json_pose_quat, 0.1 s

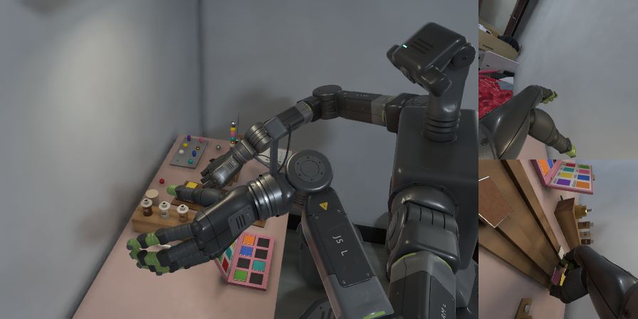R 596 -26 22, 63 -8 -78, 12 99 0, 16, tips 15 25 124, 15 68 125, 6 44 74, -10 40 66, -21 39 60. L 445 468 417, 96 8 -25, 8 -100 1, 96, tips 15 12 123, 21 -106 124, 4 -106 125, -13 -107 122, -28 -104 102. Base. Camera 204 805 824, 27 -75 -60, -93 -36 3
{"right": {"position": [0.596, -0.026, 0.022], "rotation": [0.334, 0.058, 0.941, -0.020], "gripper": 0.016, "thumb": [0.015, 0.025, 0.124], "index": [0.015, 0.068, 0.125], "middle": [0.006, 0.044, 0.074], "ring": [-0.010, 0.040, 0.066], "little": [-0.021, 0.039, 0.060]}, "left": {"position": [0.445, 0.468, 0.417], "rotation": [0.023, -0.791, -0.034, -0.610], "gripper": 0.096, "thumb": [0.015, 0.012, 0.123], "index": [0.021, -0.106, 0.124], "middle": [0.004, -0.106, 0.125], "ring": [-0.013, -0.107, 0.122], "little": [-0.028, -0.104, 0.102]}, "base": [0.000, 0.000, 0.000]}

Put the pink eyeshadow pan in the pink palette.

{"right": {"gripper": 0.001, "thumb": [0.015, 0.030, 0.123], "index": [0.015, 0.064, 0.125], "middle": [0.006, 0.044, 0.073], "ring": [-0.010, 0.041, 0.065], "little": [-0.021, 0.039, 0.059]}, "left": {"rotation": [0.023, -0.790, -0.034, -0.611]}}
